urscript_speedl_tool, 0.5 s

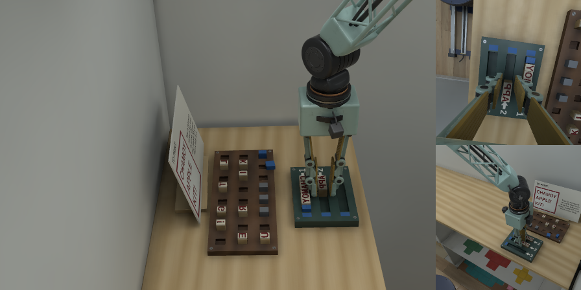R 185 920 1053, 0 100 -1, -100 0 4, 29. Base. Camera 1850, -4 60 80, 100 6 0

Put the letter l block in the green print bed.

speedl(in_tool([-0.027, 0.065, -0.048, 0.00, 0.00, 0.00]), a=5)
rq_move(213)
set_base([0.000, 0.000, 0.000])
